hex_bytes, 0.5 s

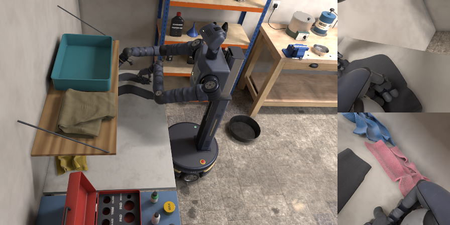R -251 1363 1571, -14 99 -10, -81 -17 -57, 0, tips 13 37 125, 17 50 125, 4 49 125, -13 47 122, -27 49 110. L -6 1388 1613, 0 100 0, 91 1 -42, 44, tips 15 -17 125, 21 -76 126, 4 -76 125, -13 -75 122, -28 -77 109. Base. Camera 2204, 10 73 68, 99 -13 0

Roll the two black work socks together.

800800800800800800FFF8008008008008008008008008008008008008008008008027A67F3800800800D6580978C7F180085A7F780084D80280086F8017FE871801800800800
